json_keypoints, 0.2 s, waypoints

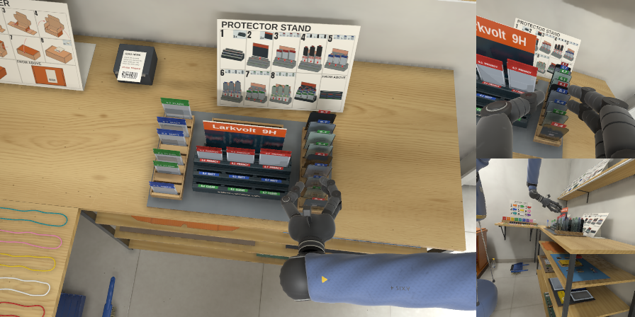R 777 -291 1078, 88 -21 -42, -13 -97 22, 40, tips 0 -31 175, 15 31 177, -15 32 177. Base. Camera 447 -66 2200, 36 -3 -93, -10 -99 0
{"arm": {"points": [671.2, -265.7, 1128.2, 781.3, -261.7, 1071.6, 773.6, -320.2, 1085.0], "thumb": [0.0, -31.2, 175.3], "index": [15.2, 31.2, 177.0], "middle": [-15.2, 32.2, 177.3]}, "base": [0.0, 0.0, 0.000]}

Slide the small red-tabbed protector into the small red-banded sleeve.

{"arm": {"points": [659.3, -281.7, 1109.2, 769.0, -277.9, 1051.3, 761.1, -338.4, 1066.8], "thumb": [0.0, -34.1, 176.2], "index": [15.2, 32.2, 178.0], "middle": [-15.2, 32.4, 178.3]}, "base": [0.1, 0.0, 0.000]}
